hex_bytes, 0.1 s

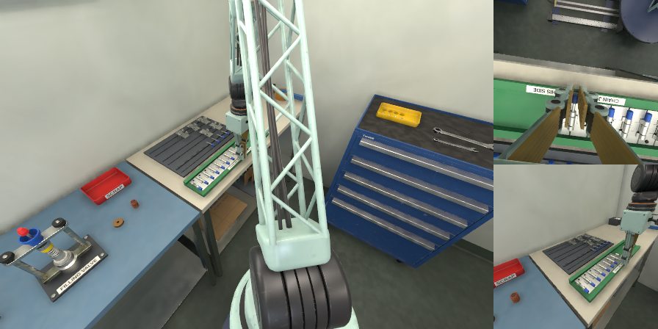R -23 682 775, 0 100 0, -57 0 -82, 10. Camera 726, 0 70 72, 100 0 0

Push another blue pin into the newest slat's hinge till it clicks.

7B17FB8007FC8067E5FFF
